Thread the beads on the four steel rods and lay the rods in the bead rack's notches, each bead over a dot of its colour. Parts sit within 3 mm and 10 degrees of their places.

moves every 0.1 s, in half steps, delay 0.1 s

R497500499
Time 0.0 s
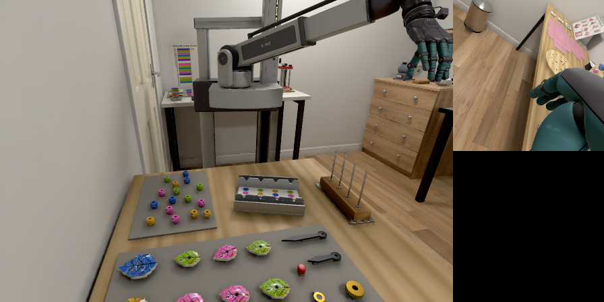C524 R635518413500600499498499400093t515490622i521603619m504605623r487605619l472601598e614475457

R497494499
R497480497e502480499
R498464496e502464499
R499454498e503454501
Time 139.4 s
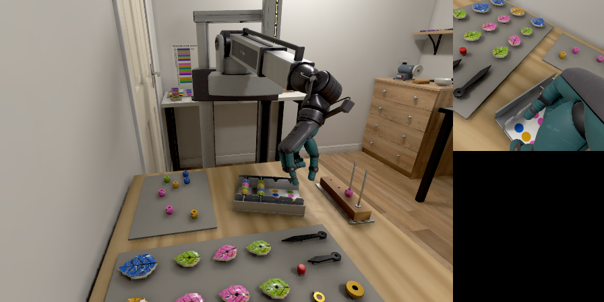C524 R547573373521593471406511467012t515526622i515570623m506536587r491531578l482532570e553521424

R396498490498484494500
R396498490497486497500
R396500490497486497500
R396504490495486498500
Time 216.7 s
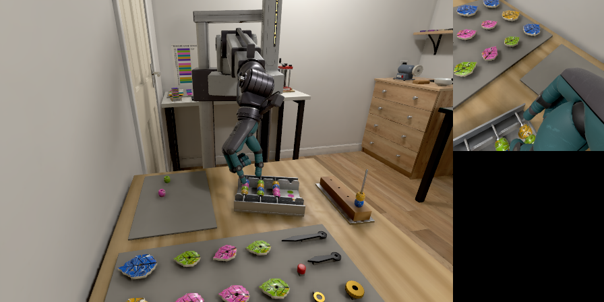C524 R515572376534591476415519451012t515526622i515569623m506536587r492532578l482532570e522519428

R399510518494488501500
R399512518493490503500
R400512517492490506500
R401514519490490507500
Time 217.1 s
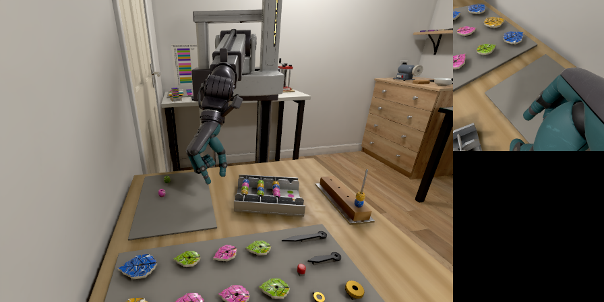C524 R493575380535590475419515443012t515526622i515569623m506536587r492532578l482532570e502522435

R403516518491492508500
R407514516491494508500
R419514515491496508500
R434512513493498509500
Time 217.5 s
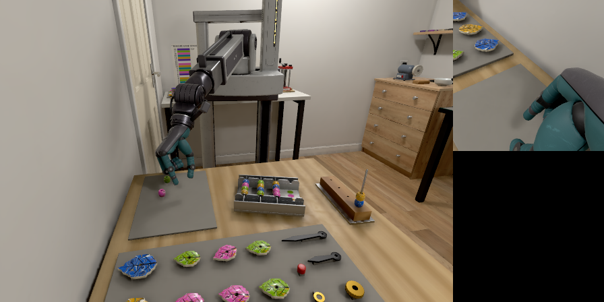C524 R472578384532590470423506437012t515526622i515569623m506536587r492532578l482532570e484526441

R449510509495498509500
R466506506
R482504503499500503500
hold
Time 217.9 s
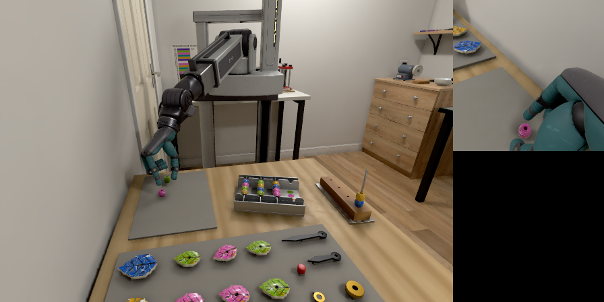C524 R462579386528590467423500436012t515526622i515569623m506536587r492532578l482532570e476529445

R499502498
hold
R499500498
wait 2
R502500499
hold
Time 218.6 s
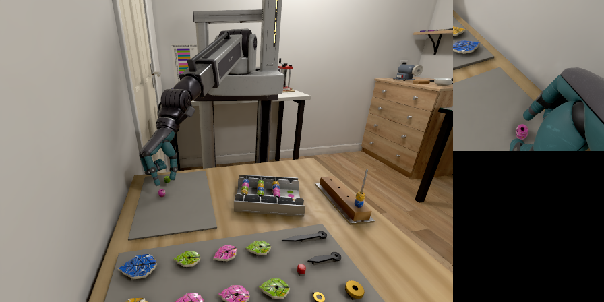C524 R461580386527591467423500436012t515526622i515569623m506536587r492532578l482532570e476529445

hold
hold
R495512493
R488524488
R488528488
